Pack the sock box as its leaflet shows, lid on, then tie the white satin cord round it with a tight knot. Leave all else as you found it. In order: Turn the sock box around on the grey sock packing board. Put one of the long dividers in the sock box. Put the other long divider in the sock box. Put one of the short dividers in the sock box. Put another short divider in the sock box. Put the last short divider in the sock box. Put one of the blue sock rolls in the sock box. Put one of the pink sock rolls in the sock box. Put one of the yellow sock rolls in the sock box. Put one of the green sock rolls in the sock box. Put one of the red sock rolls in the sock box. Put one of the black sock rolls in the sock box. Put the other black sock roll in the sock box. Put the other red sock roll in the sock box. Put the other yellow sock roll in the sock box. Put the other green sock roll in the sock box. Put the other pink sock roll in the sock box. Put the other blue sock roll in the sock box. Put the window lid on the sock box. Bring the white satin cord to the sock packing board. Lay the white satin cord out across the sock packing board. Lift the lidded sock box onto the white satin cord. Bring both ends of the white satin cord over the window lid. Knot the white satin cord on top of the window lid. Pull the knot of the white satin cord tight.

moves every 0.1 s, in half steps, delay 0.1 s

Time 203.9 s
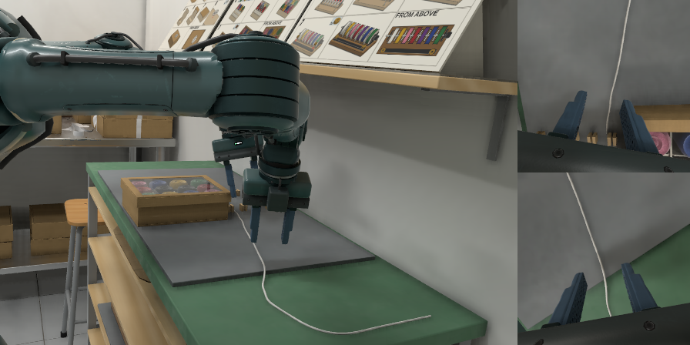C513 R514581452498597524599499511044e504509366 L502575508522597486403519484042e419507533

L495514493486502523500
L497508496491502514500
L500504498497500507500
hold
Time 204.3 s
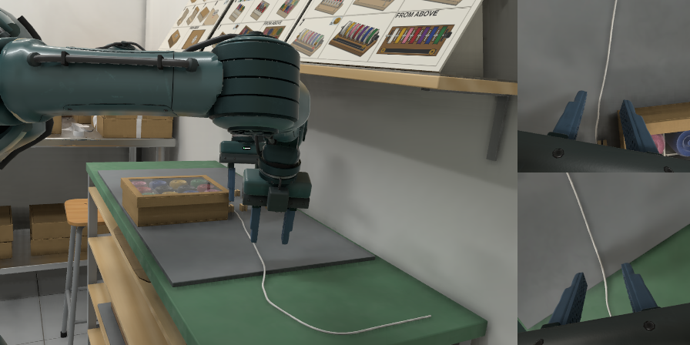C513 R514581452498597524599500511044e504509366 L501578507505597476401501484042e425512528

hold
L500500500500500500500
R500502500500500500497 L500500500500500500497
R498508498 L500508498
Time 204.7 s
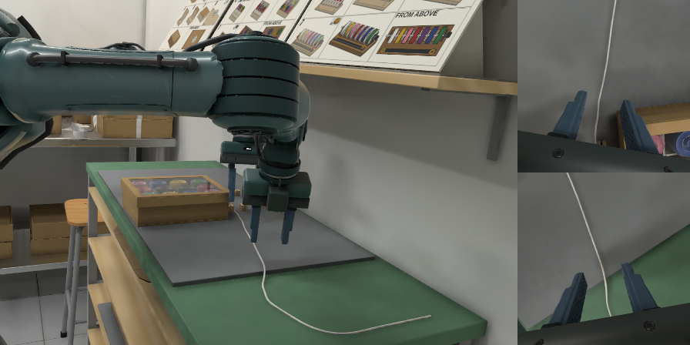C513 R514581452498597524599500511044e504509366 L501579507504597476401500484042e426512528

R498518498 L501518494500500500497
R495534497498498502497 L504534489
R493546497498496502500 L506546489500500500497
R495542497500496500497 L504542491
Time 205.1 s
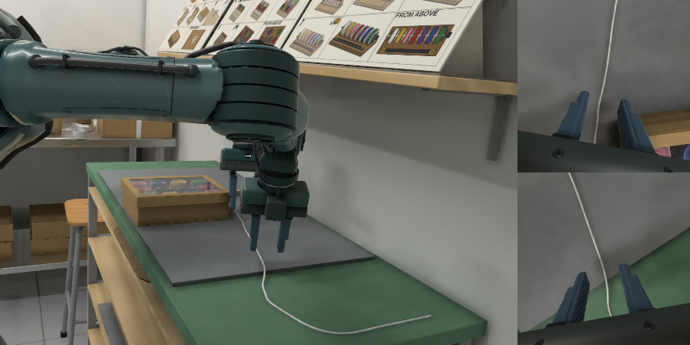C513 R513587451497597524599501512038e504511366 L502584505504597476401500484034e427514527

R497532496 L503532493500500500497
R498524498500500500497 L501522496
R500518500500500500500 L500518498500500500497
R500510502500500500497 L500510500
